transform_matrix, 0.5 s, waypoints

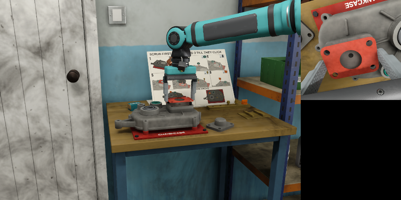R 690 168 114, 1 1 -100, 42 91 1, 95. Camera -39 819 360, 79 -56 -25, -58 -81 -2
matrix: -0.908 0.418 0.007 0.690 0.419 0.908 0.006 0.168 -0.004 0.008 -1.000 0.114; gripper: 0.095

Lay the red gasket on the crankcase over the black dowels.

matrix: -0.908 0.419 0.007 0.689 0.419 0.908 0.006 0.168 -0.004 0.008 -1.000 0.098; gripper: 0.091
